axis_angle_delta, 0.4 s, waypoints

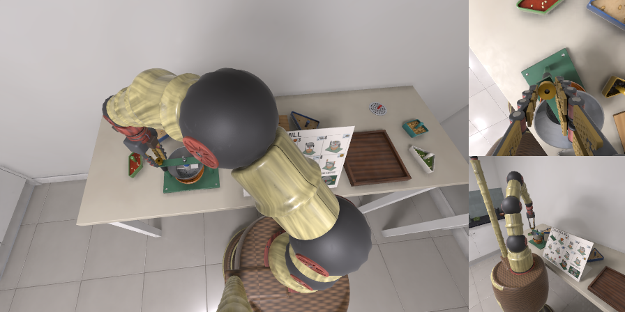R 393 465 187, -1 0 -100, 92 -39 0, 28. Camera 38 193 873, 46 -3 -89, -5 -100 0

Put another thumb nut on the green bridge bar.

position: 0.0 0.0 -0.2; rotation: -0.08 -0.27 -0.96 1.4; gripper: 3.9
